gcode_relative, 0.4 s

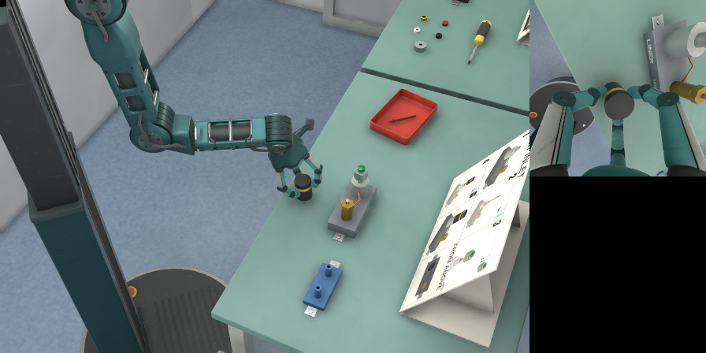R 434 -62 51, 29 -17 -94, -3 -98 18, 37, tips 0 -27 152, 22 13 152, -24 14 152. Base. Camera 85 -1066 1272, 16 65 -75, 95 -30 -5

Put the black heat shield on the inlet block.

G91 G1 X17.5 Y-7.3 Z68.5 A0.0 B-0.1 C-0.5 S22.4
M100 (thumb) 0.0 3.9 -1.5
M100 (index) -2.3 -1.6 -1.3
M100 (middle) 3.6 -2.8 -2.2
